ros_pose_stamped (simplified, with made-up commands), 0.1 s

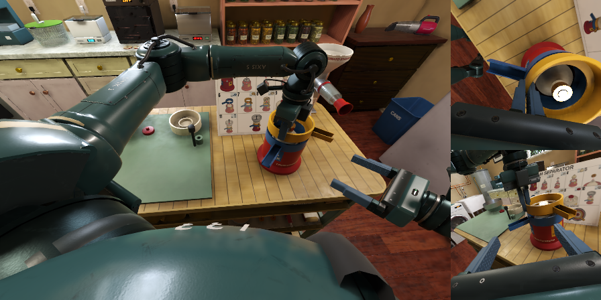R 443 -93 196, 31 93 -17, 95 -32 0, 99. L 508 82 180, 0 -1 -100, 100 -8 0, 4. Base. Head 31 48. Camera 97 40 528, 58 34 -74, 51 -86 0
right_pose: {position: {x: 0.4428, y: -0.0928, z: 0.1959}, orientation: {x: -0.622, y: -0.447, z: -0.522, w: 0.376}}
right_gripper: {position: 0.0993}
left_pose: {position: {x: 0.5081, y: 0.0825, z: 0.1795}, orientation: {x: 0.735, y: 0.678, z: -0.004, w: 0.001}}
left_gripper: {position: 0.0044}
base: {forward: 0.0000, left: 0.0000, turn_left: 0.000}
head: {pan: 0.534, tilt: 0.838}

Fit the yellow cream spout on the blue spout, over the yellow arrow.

right_pose: {position: {x: 0.4428, y: -0.0928, z: 0.1959}, orientation: {x: -0.621, y: -0.448, z: -0.521, w: 0.376}}
left_pose: {position: {x: 0.5080, y: 0.0825, z: 0.1735}, orientation: {x: 0.735, y: 0.678, z: 0.000, w: 0.002}}
left_gripper: {position: 0.0000}
head: {pan: 0.533, tilt: 0.838}
